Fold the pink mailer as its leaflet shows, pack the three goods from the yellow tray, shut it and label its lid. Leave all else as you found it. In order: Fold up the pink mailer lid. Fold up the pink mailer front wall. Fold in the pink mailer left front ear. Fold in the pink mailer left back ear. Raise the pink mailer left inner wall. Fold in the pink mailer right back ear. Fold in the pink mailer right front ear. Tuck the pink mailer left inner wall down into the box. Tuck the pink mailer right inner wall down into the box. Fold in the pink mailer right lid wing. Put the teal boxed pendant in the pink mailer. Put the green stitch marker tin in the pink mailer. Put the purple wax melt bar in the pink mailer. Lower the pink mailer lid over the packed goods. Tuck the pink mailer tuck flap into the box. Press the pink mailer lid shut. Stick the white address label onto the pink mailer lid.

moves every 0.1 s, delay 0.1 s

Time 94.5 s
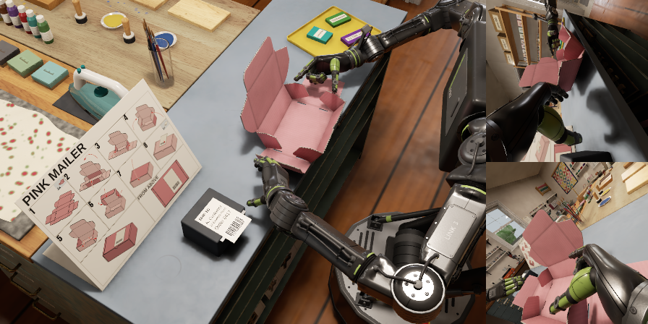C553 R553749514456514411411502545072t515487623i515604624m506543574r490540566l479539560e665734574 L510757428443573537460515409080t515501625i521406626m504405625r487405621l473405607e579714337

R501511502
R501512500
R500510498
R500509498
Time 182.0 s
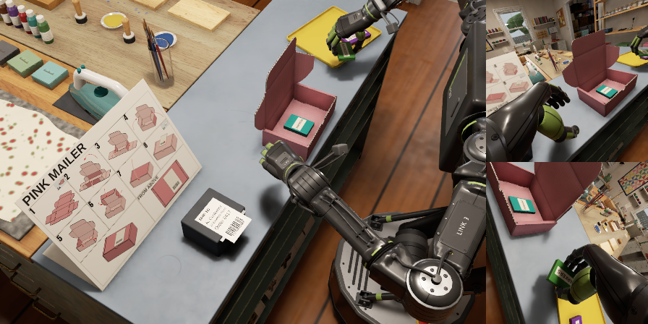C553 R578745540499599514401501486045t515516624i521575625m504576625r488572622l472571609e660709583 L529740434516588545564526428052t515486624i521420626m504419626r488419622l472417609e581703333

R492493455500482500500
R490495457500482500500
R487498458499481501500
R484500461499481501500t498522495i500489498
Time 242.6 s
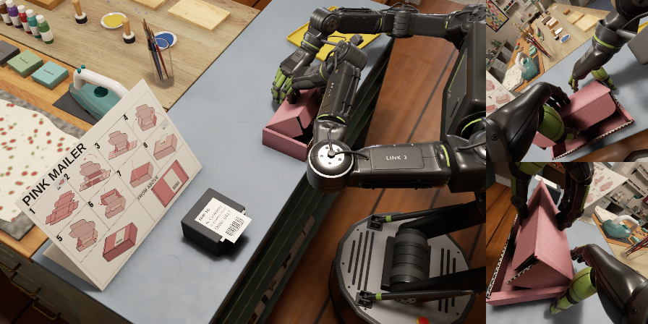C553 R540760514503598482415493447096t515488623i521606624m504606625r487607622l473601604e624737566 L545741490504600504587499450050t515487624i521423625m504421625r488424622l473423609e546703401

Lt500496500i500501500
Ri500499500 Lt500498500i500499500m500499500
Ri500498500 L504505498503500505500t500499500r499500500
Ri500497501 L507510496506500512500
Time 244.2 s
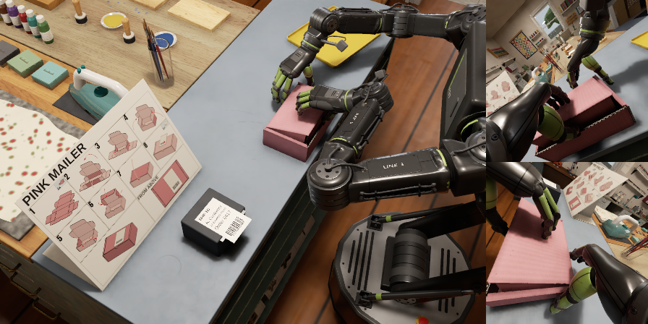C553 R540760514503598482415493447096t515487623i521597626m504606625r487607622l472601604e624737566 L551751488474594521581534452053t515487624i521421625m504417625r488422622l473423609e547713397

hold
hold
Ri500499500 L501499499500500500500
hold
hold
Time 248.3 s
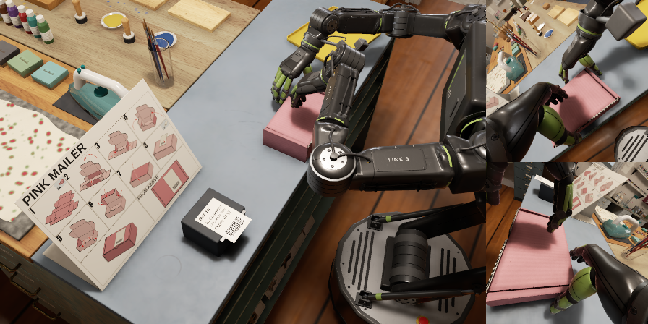C553 R540760514503598482415493447096t515487623i521606624m504606625r487607622l472602603e624737566 L551742485514599495578486439078t515500624i521406626m504406626r488406622l473406607e546700396

R493494507t500505501i500496501m500496500r500496500l500495503 L487494462505499508500i500511500r500512500l500511502e506499454
R494493508501499500500t500512501i500488501m500488500r500488500l500489505e494495500 L483493452507499510500t500488500i500511500m500512500r500512500l500513500e511499442
R497493509502499500500t500513501i500487501m500488500l500489505 L483494451507499511500t500489500i500511500m500512500r500512500l500511500
R499495510503499499500t500513500i500488500m500488500r500489500l500488503 L484495451506499510500t500490500i500512500m500513500r500512500l500510500
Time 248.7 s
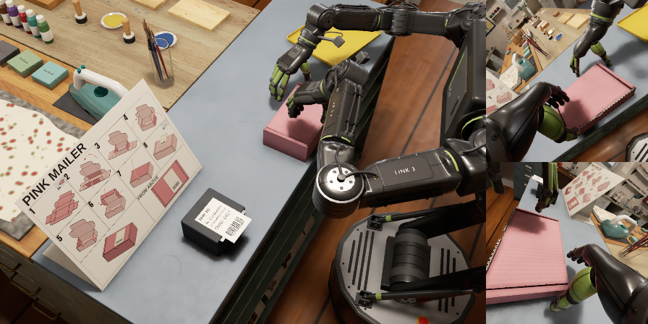C553 R537758517504598482416494446087t515496624i521597626m504598625r487599622l473593608e622736566 L544740470502600504579500439051t515486624i521420626m504420626r488421622l473421609e550700373

R499492510503499499500t500513500i500489500m500488500r500489500l500488501 L484492453506499510500t500491500i500512500m500511500r500507500l500504500
R500494509503499499500t500513500i500488500m500488500r500489500l500489500 L484495453506498510500t500496500i500506500r500505500l500504500
R500494509503499499500t500513500i500488500m500488500r500489500l500491499 L483495453506498510500t500497500i500504500r500503500l500503500
R500493509503499499500t500512500i500488500m500488500r500489500l500497500 L483494453507499510500t500501500
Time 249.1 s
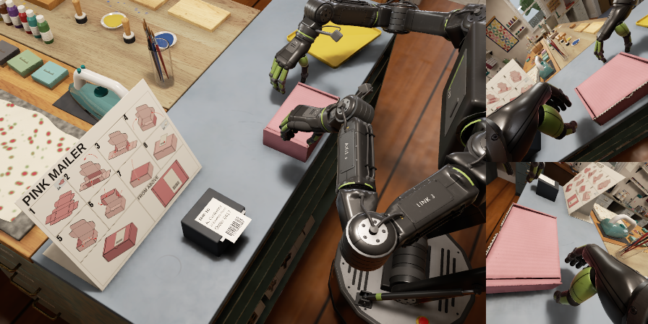C553 R537756522505599487417497445057t515511624i521582625m504584625r487585622l473579609e621733567 L536738449487598513579519442029t515476624i521432626m504433626r488431622l473428609e565702348

R501492508503498499500t500501500i500499500m500499500l500501500 L483494453507499510500t500496499i500504499m500502499
R502491507503498499500t501511498i500494499m500497499r500493500l500499500 L483494453506499511500t500497500i500501500m500500499
R502490506503499499500t500502500i500497500m500496500r500495500 L483494453506498511500i500499500
R504491504504499499500t500503500m500495500 L483494453507498510500m500499500
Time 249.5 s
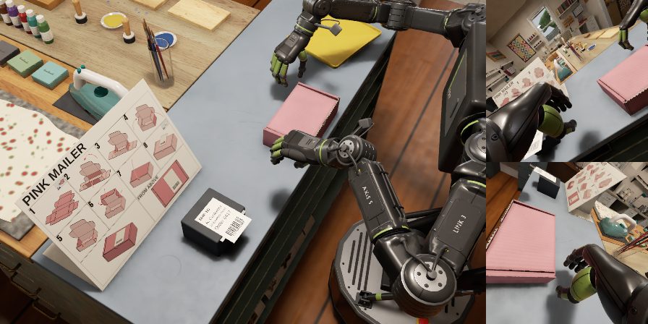C553 R537753525507599491418500443044t515519624i521576625m504578625r487576622l473577609e620731567 L528736431473594521576534445024t515474624i521435625m504434625r488433622l473430609e582701333

R505491502504498499500t500498501i500501500m500499500 L482494453507499510500i500499500
R505490501503498499500t501511498i500494499m500498499 L483494453507499511500
R506490499503498499500t500501500i500499500m500499500 L483494454507498511500
R507490498503499499500t500505499i500496500m500497500 L483494454507498510500
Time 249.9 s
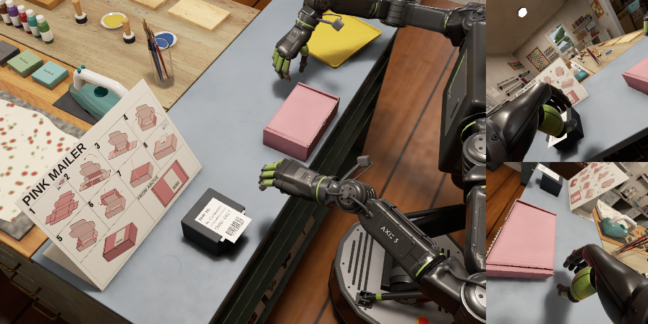C553 R539749526509600497419505441031t516526623i521570625m504573625r487572622l473575609e618727568 L518733408457585531570553452025t515473624i521433625m504433625r488433622l473430609e606695322

R507490498503499499500t499494501i500502500m500499500 L483494454506499510500
R508490498503498499500 L484494457506499510500
R509491498504498499500m500501500 L487495463506499509500
R509492499504498499500 L491496475504499506500
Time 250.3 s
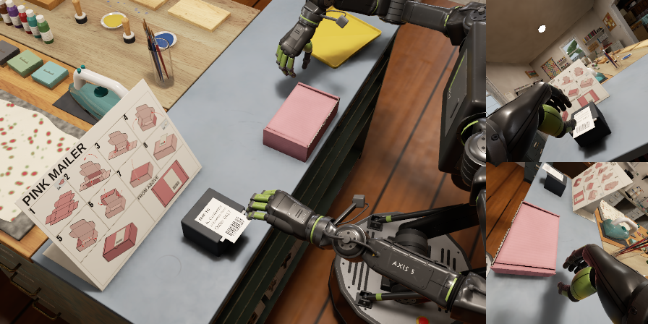C553 R542745525510599501421509440033t515523624i521571625m504571625r487572622l473575609e618726568 L511731391446576537563565458025t515473624i521433625m504433625r488433622l473430609e614696321

R508492500503498499500 L495498487502499503500
R508492501503499499500 L499498495
R509492502503499498500 L501498499
R509492502503498499500
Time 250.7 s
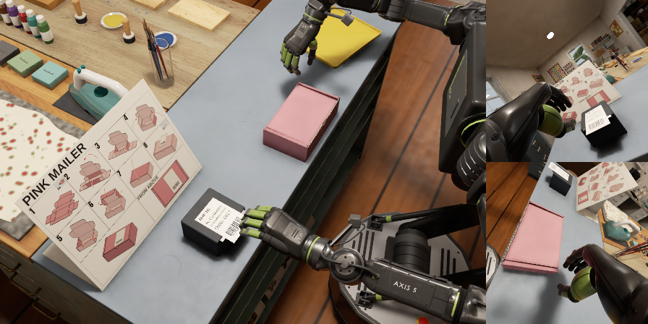C553 R545742525512599508422514439035t515522624i521571625m504572625r487572622l473575609e617723569 L507730384441571539559571461025t515473624i521433625m504433625r488433622l473430609e616700321

R508492501503498499500
R506494501
R503497500
hold
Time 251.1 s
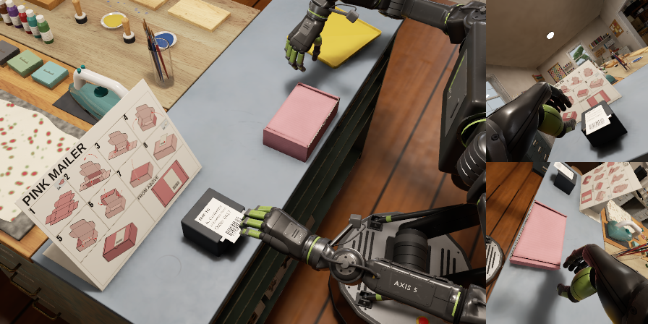C553 R548739525513598511424517437035t515522624i521571625m504572625r487572622l473575609e617721570 L508730383441571539559571461025t515473624i521433625m504433625r488433622l473430609e616700321

hold
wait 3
R502499502 L501498502
hold
hold
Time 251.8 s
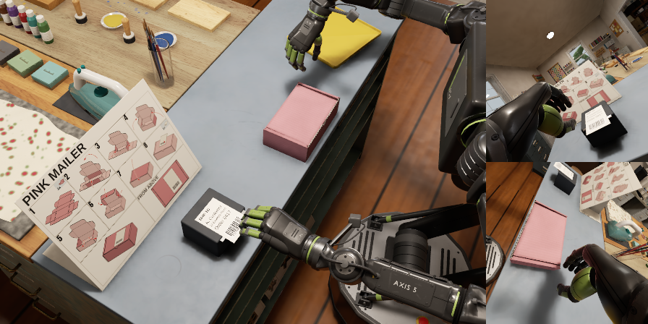C553 R548739525513598511424517438035t515522624i521571625m504572625r487572622l473575609e617721570 L507730384441571539559571461025t515473624i521433625m504433625r488433622l473430609e616700321

hold
L503503500501500503500
L503508502503500505500
L503510503504500506500e504528503
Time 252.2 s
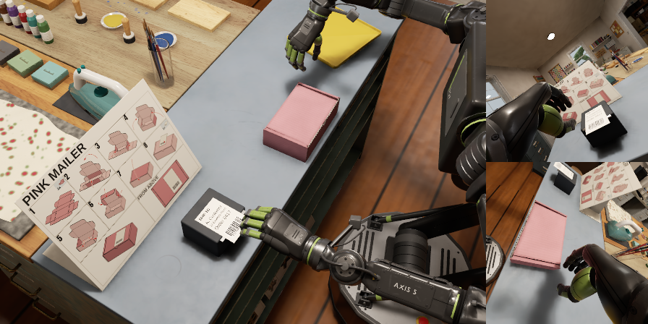C553 R548739526513598511424517437035t515522624i521571625m504572625r487572622l473575609e617721570 L508731384439569540558572462025t515473624i521433625m504433625r488433622l473430609e617702321

R501499501 L502511504504500505500e503523503
L502511504504500505500e502522504
L503510505504501506500e501519504
L505509506503502506500e496498500
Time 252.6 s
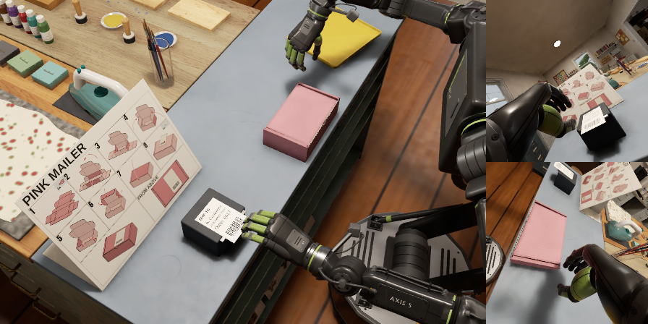C553 R548739526513598511424517437035t515522624i521571625m504572625r487572622l473575609e617721570 L508736385434561544551579466025t515473624i521433625m504433625r488433622l473430609e618714322

L503509503503500506500e488479497
L500510500503498506500e482476498
L500511500503498505500e482483500
L501510501503499505500e480483501
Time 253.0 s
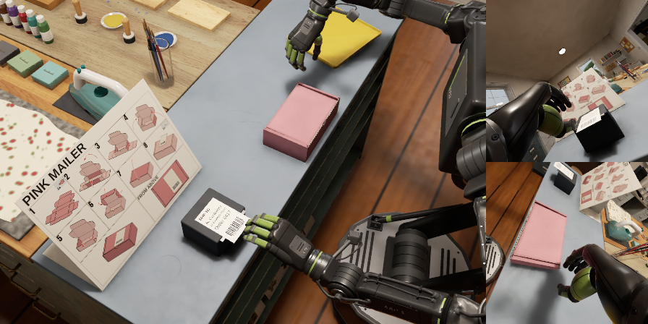C553 R548739526513598511424517437035t515522624i521571625m504572625r487572622l473575609e617721570 L508741387429552547544585471025t515473624i521433625m504433625r488433622l473430609e612707322

L502511502503500506500e473484504
L502518504505500509500
L501524505507499513500
L493524509507499513500e437501528
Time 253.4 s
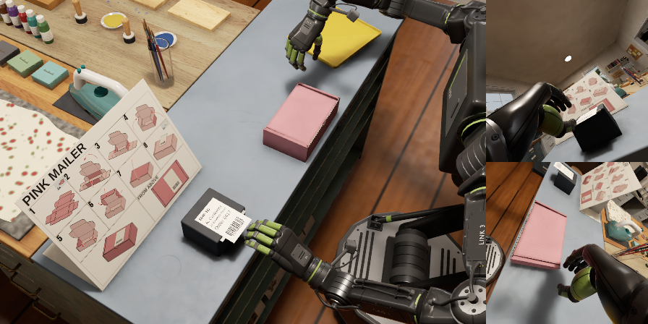C553 R548739526513598511424517437035t515522624i521571625m504572625r487572622l473575609e617721570 L508749388423538551531593479025t515473624i521433625m504433625r488433622l473430609e594700326

L484519516506500511500e446514530
L484511516505500507500e465516523
L489503511502500503500e486512511
L492498507
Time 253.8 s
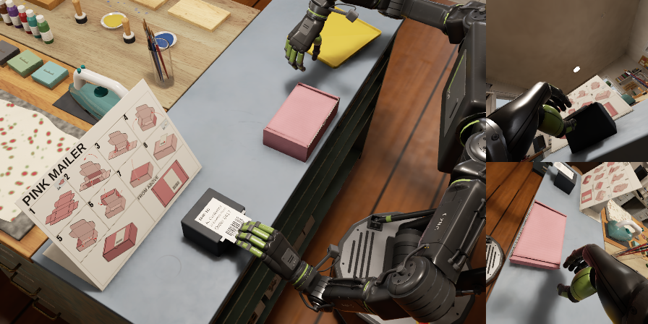C553 R548739526514598511424517437035t515522624i521571625m504572625r487572622l473575609e617721570 L502755394420526554522597486025t515473624i521433625m504433625r488433622l473430609e579705335

L493497506
L495498505
L498499503
hold
